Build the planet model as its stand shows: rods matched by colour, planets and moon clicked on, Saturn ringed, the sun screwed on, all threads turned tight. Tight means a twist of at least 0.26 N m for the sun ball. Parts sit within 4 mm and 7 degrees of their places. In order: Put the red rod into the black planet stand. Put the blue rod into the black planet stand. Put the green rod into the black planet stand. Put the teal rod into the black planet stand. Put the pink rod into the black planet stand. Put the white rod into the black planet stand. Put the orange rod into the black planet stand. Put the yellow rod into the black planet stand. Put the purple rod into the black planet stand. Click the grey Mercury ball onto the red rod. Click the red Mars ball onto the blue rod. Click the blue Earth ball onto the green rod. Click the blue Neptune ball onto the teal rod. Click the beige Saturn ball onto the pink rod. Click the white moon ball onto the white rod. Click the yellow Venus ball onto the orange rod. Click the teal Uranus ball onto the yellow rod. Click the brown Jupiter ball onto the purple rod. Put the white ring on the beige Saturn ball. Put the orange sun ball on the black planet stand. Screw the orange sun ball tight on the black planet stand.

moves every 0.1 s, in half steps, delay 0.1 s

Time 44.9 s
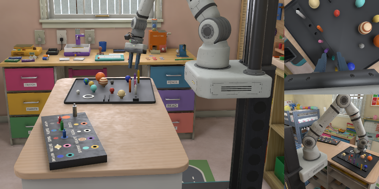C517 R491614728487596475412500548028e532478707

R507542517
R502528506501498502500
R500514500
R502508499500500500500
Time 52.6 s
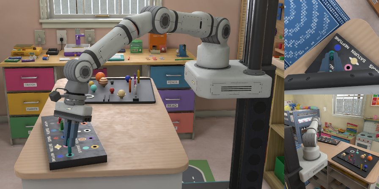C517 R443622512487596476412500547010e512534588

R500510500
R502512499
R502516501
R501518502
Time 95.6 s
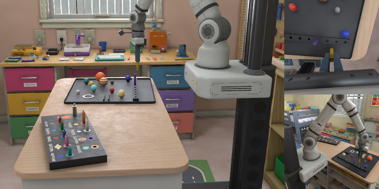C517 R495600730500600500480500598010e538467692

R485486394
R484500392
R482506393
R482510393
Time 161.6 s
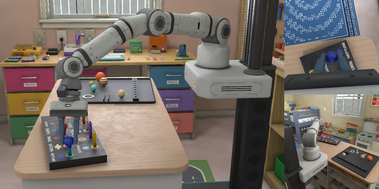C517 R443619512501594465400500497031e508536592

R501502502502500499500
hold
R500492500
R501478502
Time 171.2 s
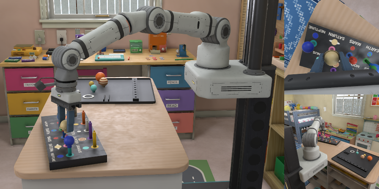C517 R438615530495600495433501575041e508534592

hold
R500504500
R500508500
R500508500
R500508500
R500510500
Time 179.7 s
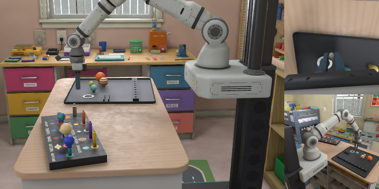C517 R424623680499600500480500598017e493503669

R523478399
R523484399
R525488398
R525490398
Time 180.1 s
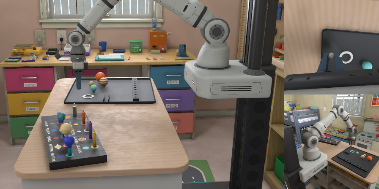C517 R429619658500600500480500598017e497497657

R523490397
R523490397
R523488397
R525490398
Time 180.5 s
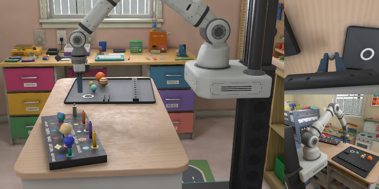C517 R434616634500600500480500598017e500494644

R525490398
R525490398
R524490396
R524490396
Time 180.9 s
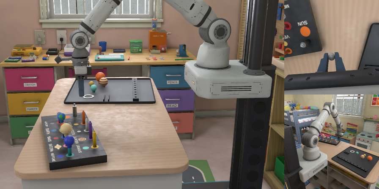C517 R439613612500600500480500598017e504492633

R523490399
R523490399
R523490399
R524492396
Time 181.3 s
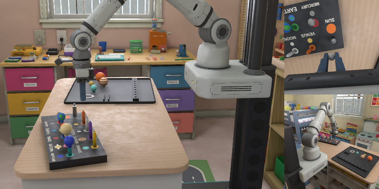C517 R444611590500600500480500598017e508494622

R525496398
R522502403
R520508412
R517518429
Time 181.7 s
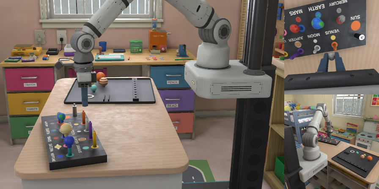C517 R448610572500600500480500598017e511498611

R512524449
R507524471
R503520489
R501512498
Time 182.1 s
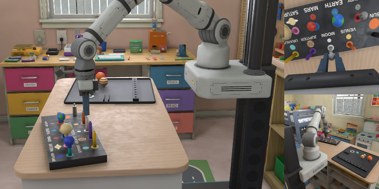C517 R450614562500600500480500598017e511502606

hold
hold
R500504500
R500508500
R500508500
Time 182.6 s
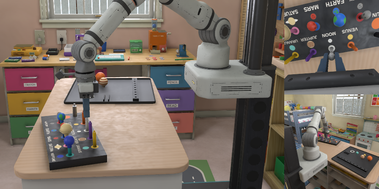C517 R450616562500600500480500598017e510503606

R500508500
R500510500
R500514500
R500520500
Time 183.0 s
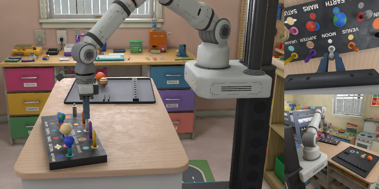C517 R450617562500600500480500598017e510504606

R500526500
R501536502
R501544502
R503546503
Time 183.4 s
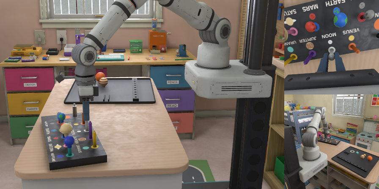C517 R450618562499600499480500598017e509505605

hold
R505546503
hold
R505542503503500495514
R505524503
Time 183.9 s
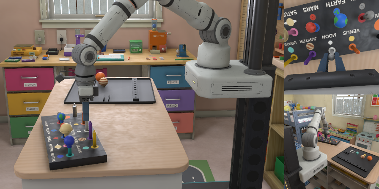C517 R450618562498600499480501598017e509505605

R505506503501500498500
R505502503
hold
hold
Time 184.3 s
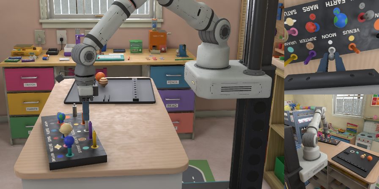C517 R450618562499600500480500598019e510504606

R501500502
R500490500
R501478502
R499464511
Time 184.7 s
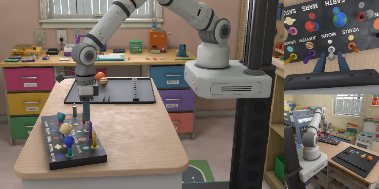C517 R450617562500600500480500598031e510503606

R497456528500500500513
R494462557
R491474585
R490488602
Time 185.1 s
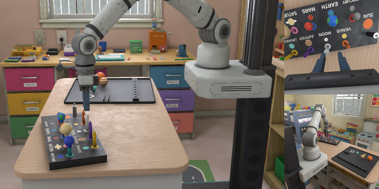C517 R449609571500600500480500598042e512495614

R488498611
R488506613
R490510610
R489510608
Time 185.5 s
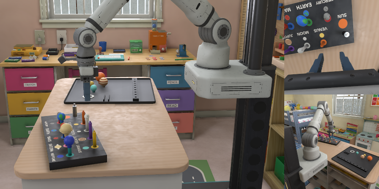C517 R447608594500600499480500598044e510489626

R488512611
R488512611
R488512611
R490512610
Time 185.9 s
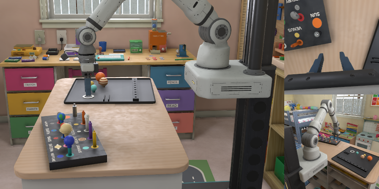C517 R444610620500600499480500598044e507486638

R490512610
R490512610
R487512609
R488512611
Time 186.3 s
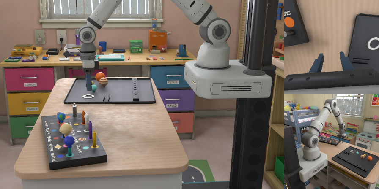C517 R442612641500600499480500598044e505486650

R488512611
R490512610
R489512608
R487512609
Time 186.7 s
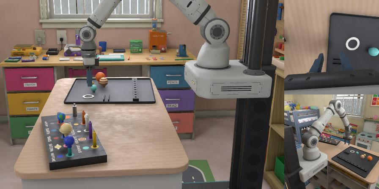C517 R440614664500600499480500598044e503488663

R488512611
R490512610
R490512610
R488512611
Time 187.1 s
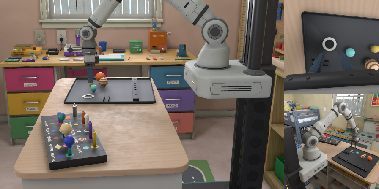C517 R437617691500600500480500598044e501493676

R487514609
R490518604
R491520598
R492522581
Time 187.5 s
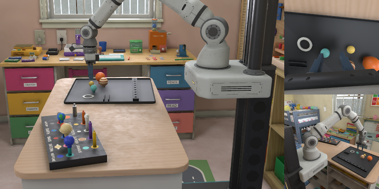C517 R435620713500600500480500598044e500500689

R493524562
R495522536
R498518517
R500512506
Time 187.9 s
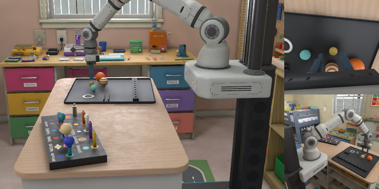C517 R434624722500600500480500598044e498505694

hold
hold
hold
R500512500
R500526500
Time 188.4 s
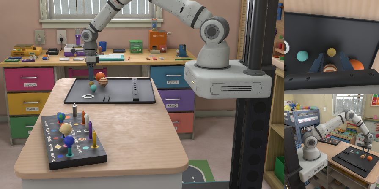C517 R434625722500600500480500598044e498506694

R500536500500498500500
R500536500
R500528500500500500500
R500516500500500500460
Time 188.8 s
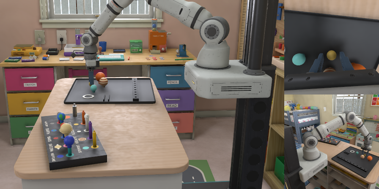C517 R434632722500600500479500598044e496511695

R502508499500500500460
R502502499500502500460
R500502500500502500465
hold
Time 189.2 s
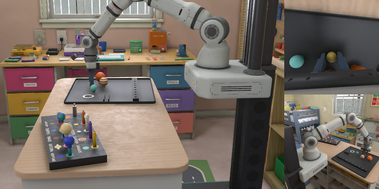C517 R434632722500600500480500598026e496511695

R500502500
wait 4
R500500500
R500492500
R501480498
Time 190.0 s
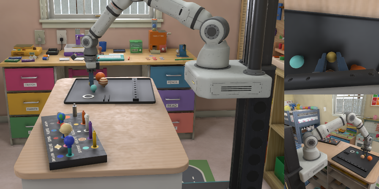C517 R434632722500600500480500598026e496511695

R502462483
R503450466
R505448439
R507456416
